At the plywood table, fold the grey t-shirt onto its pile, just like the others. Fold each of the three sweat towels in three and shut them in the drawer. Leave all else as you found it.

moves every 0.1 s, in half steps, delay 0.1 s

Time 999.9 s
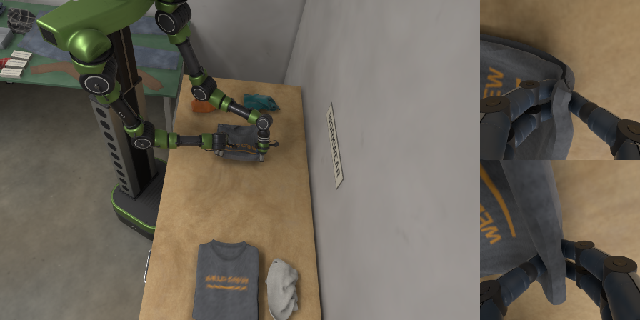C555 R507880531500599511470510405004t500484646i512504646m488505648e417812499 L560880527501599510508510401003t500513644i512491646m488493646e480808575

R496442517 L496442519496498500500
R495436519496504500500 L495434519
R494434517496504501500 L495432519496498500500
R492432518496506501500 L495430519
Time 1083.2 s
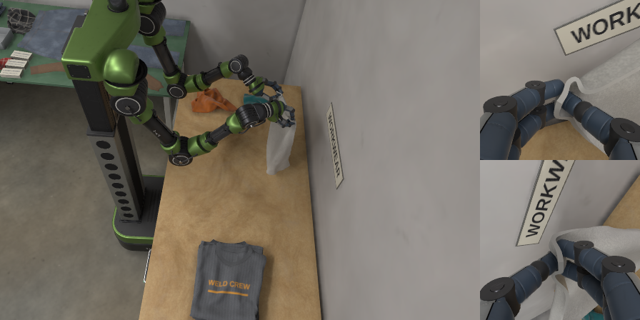C555 R577770499573565521449572453000t500494646i512504647m488505647e461803474 L570785553594535503485545412000t500507645i512496647m488498647e449808577

R522488489505504497500 L540446502499516508500
R522488489 L540448502499516508500
R522488489505504497500 L540448502499516508500
R522490491504502499500 L540450500499516508500
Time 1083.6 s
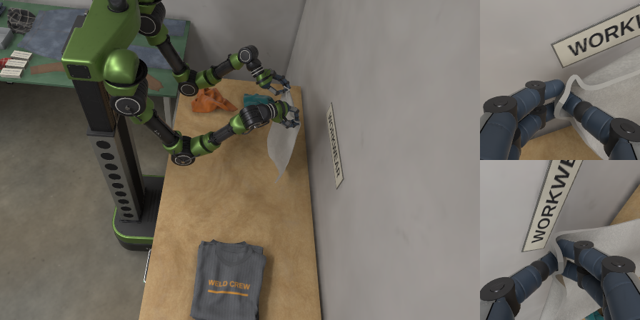C555 R581768497574564521449574456000t500494646i512504647m488505647e464802473 L577777554592539494476544413000t500507645i512496647m488498647e462803577

R522490491504504499500 L538454500499516506500
R522490491504502499500 L533460497499516506500
R517490493505502497500 L529466498499514504500
R515492494 L523472498499512504500
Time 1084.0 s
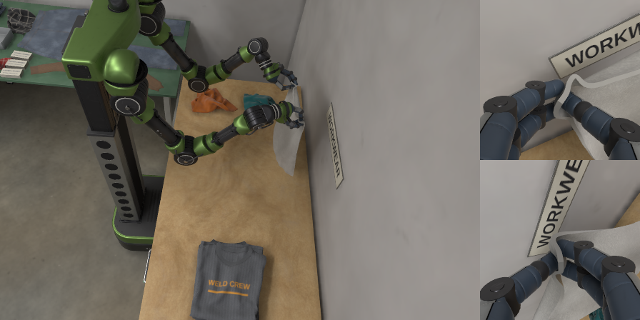C555 R585767496575563521449575458000t500494646i512504647m488505647e467800473 L584770553589543486466542416000t500507645i512496647m488498647e474796578

R511492496502502498500 L516476499499510504500
R507492497 L511482498
R503496496 L506488499
R500498498 L502494498500502500500
